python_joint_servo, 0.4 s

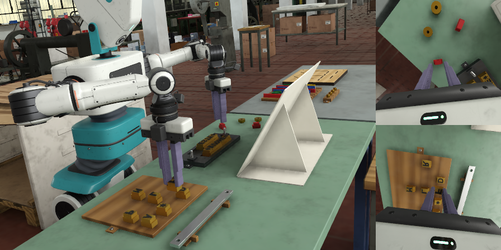R joints 111 61 -105 100 -79 92 -43, 457 -335 63, 0 0 -100, 99 -16 0, 24. L joints 101 66 -94 123 97 -93 -74, 370 275 38, 0 0 -100, 76 -66 0, 38. Torso joints 287. Camera 908 -1158 496, -41 86 -30, 91 40 -10
right.servo_j([1.937, 1.064, -1.824, 1.743, -1.386, 1.609, -0.754])
right.gripper.move(0.024)
left.servo_j([1.764, 1.149, -1.633, 2.149, 1.702, -1.627, -1.285])
left.gripper.move(0.038)
torso.move(0.287)

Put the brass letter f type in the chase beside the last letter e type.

right.servo_j([1.958, 0.875, -1.789, 1.883, -1.315, 1.578, -0.442])
right.gripper.move(0.015)
left.servo_j([1.764, 1.150, -1.633, 2.149, 1.701, -1.627, -1.286])
